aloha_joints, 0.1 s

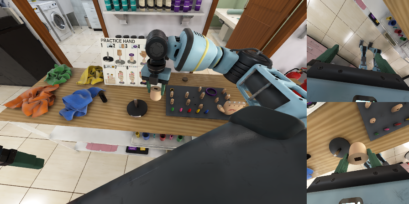R joints 108 40 -75 105 87 -102 105, 493 -184 964, 0 -1 -100, -65 -76 1, 53. L joints 125 66 -78 139 -72 101 -105, 327 263 1033, 0 0 -100, 0 -100 0, 110. Torso joints 412. Base. Head -24 51. Camera 180 -31 1312, 57 -26 -78, -41 -91 0
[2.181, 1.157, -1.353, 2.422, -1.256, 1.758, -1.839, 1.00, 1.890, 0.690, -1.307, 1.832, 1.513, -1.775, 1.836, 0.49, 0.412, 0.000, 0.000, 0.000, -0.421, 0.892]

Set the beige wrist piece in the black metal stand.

[2.179, 1.158, -1.354, 2.422, -1.258, 1.756, -1.840, 1.00, 1.895, 0.535, -1.327, 1.675, 1.475, -1.756, 1.717, 0.40, 0.412, 0.000, 0.000, 0.000, -0.422, 0.891]
